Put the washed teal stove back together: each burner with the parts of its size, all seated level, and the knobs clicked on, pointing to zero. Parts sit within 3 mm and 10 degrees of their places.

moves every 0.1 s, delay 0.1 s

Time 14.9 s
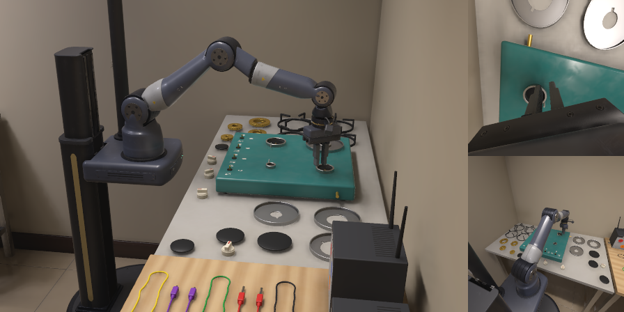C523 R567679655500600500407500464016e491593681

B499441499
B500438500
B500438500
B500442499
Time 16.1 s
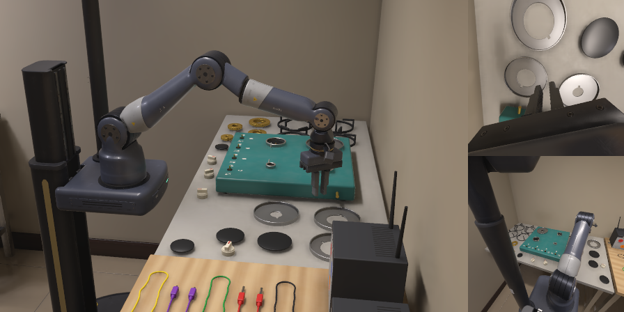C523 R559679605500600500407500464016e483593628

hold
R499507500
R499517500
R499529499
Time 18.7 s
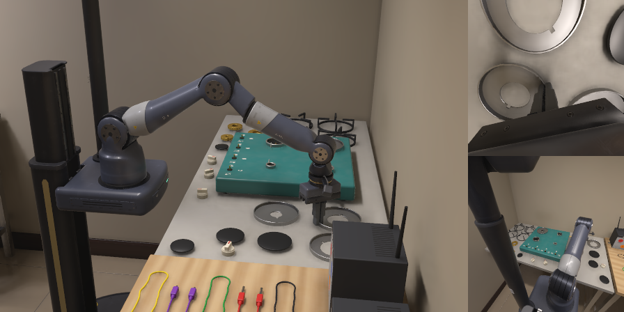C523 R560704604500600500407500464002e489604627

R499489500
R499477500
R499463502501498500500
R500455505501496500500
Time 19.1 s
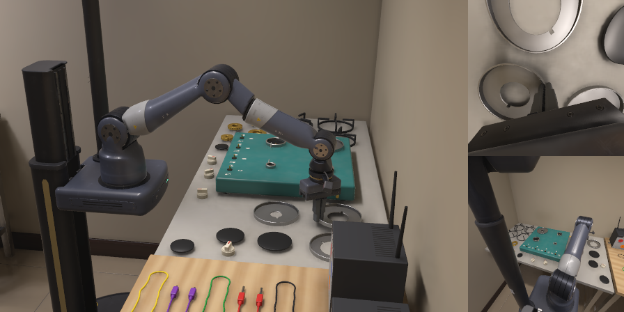C523 R560699604499600500407499464002e488601627

R502460511500490500500
R504471517500485500500
R505482519500482500500
R505487520500481499500
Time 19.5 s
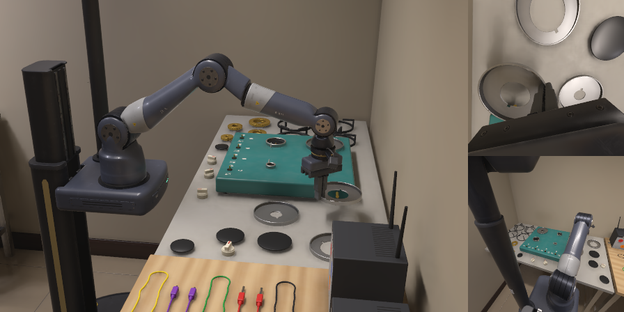C523 R561683609499600500413499451002e485595630

R504491520500482499500
R504492520500482500500
R505492520501482500500
R505493520501482500500
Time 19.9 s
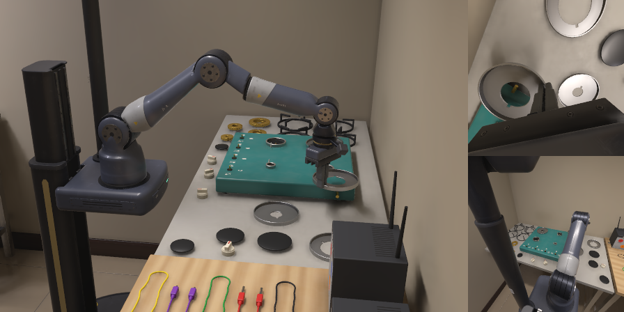C523 R563679618499600500430499429002e485593635

R505494520500482499500
R504495520500482499500
R504496520500482500500
R504497520501482500500
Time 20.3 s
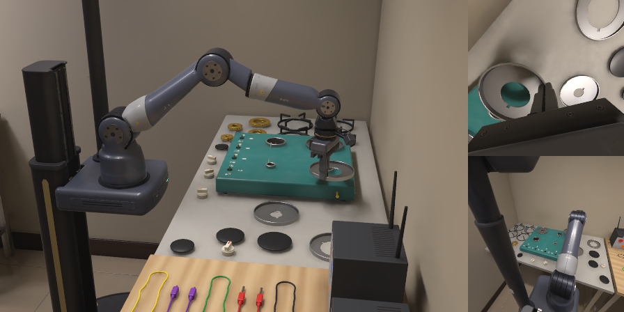C523 R566677626500600500452500412002e486593639

R505497519501483500500
R505496519500482500500
R504497520500482500500
R504497519500482500500
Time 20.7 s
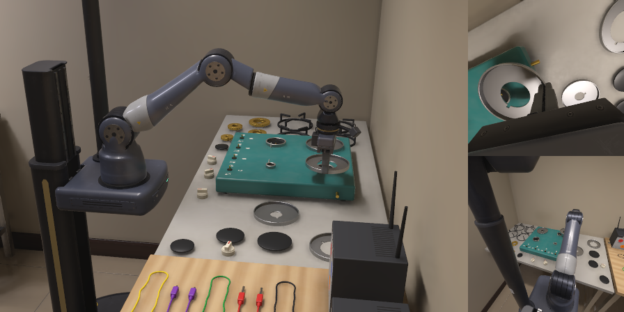C523 R568676635499600500478500402002e487595643

R505497520501482500500
R505497519501483500500
R503497514500487499500
R501498510500491499500
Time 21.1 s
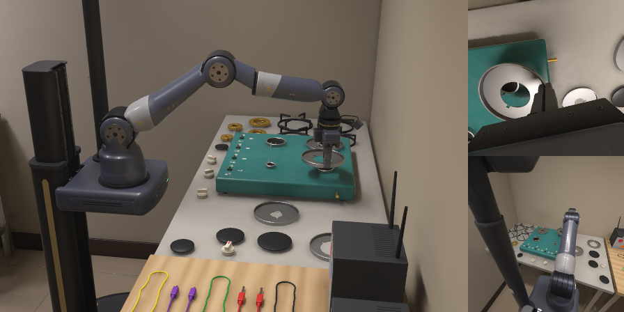C523 R571675644499600500505501400002e489597647

R500498505501495500500
hold
R499499499500500500500
hold
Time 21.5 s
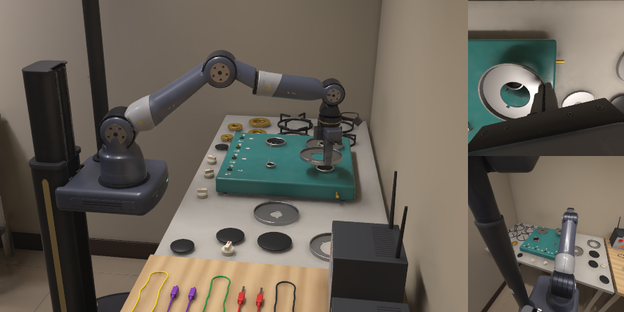C523 R572675646499600501514501401002e489597649

R500499501
R504501505
R508503508
R509505509
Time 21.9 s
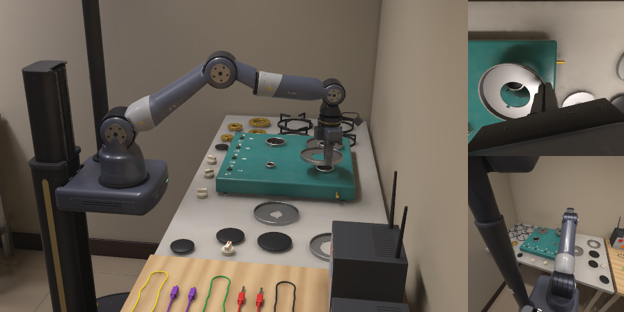C523 R572675647499600500514500401002e490598649

R507507507
R504509504
R502510502
R501510501
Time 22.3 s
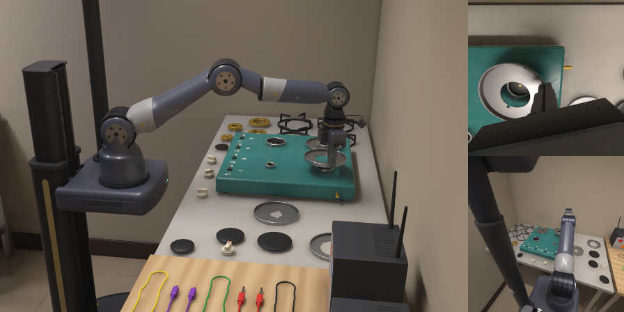C523 R576679650499600500514500401002e493604651

R500511500500499500500
R499511500
R498511500
R499511499
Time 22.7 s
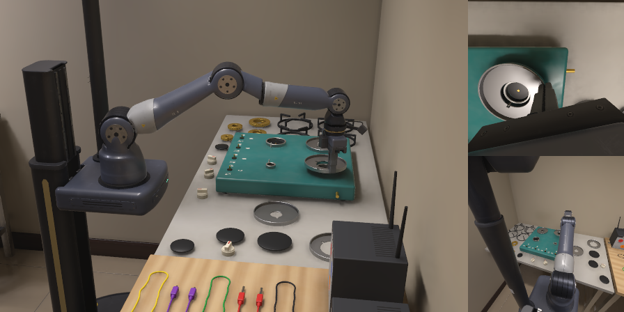C523 R576684651499600500514500401002e494606651

R499510499
R499506499
R499501500
hold
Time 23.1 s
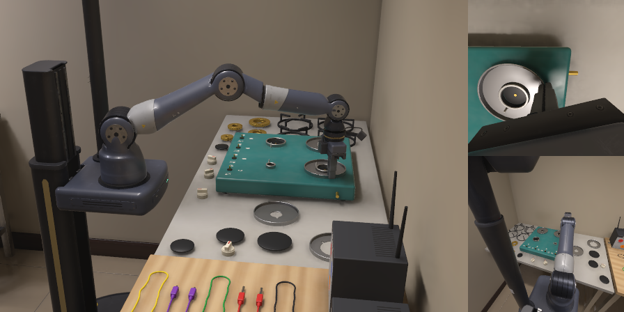C523 R576688651499600500514500401002e495608651

hold
R499499500500500500511
hold
hold
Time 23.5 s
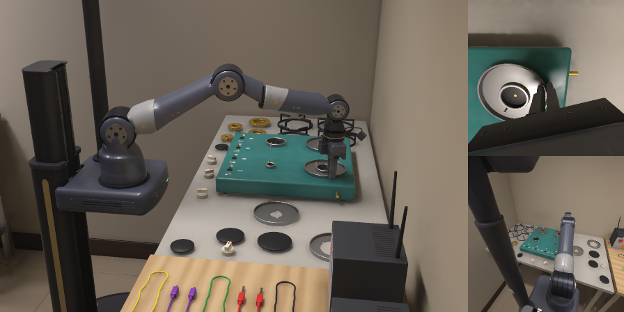C523 R576688651499600500514500401011e495608651

hold
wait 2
R498489499
R495479498
R482476494
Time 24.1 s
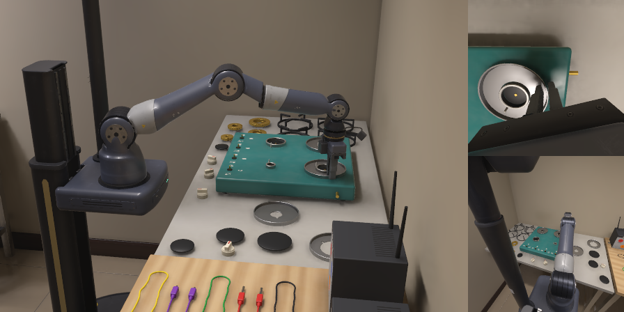C523 R576687651499600500514500401013e494607651

R467479490500499500503
R455489486
R449500484500499500500
R447506484500498500500
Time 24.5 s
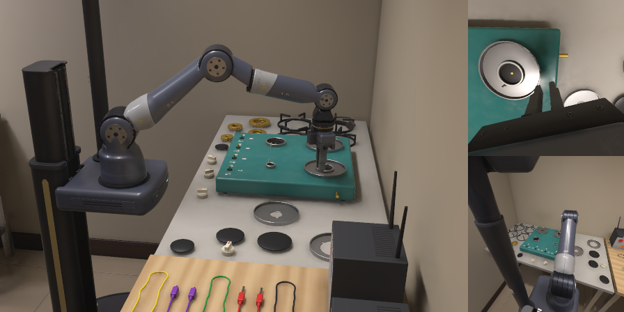C523 R564679647500600500515500401016e485590649

R447507484
R447507484500498501500
R449509485
R458521487500499501500
